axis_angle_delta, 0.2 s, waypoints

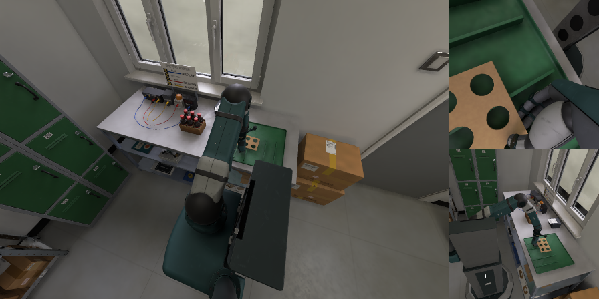R 55 -538 768, 19 -60 -78, -25 74 -63, 20, tips 15 29 124, 24 64 125, 6 63 125. Base. Head -72 54. Camera -37 104 1606, 18 -55 -81, -95 -32 0

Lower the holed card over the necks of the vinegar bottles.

position: 0.0 0.0 -0.1; rotation: -1.00 0.00 0.05 0.2; gripper: 1.1; thumb: 0.0 0.4 0.0; index: 0.0 -0.5 0.0; middle: 0.0 -0.4 0.1
base: 0.0 0.0 0.0
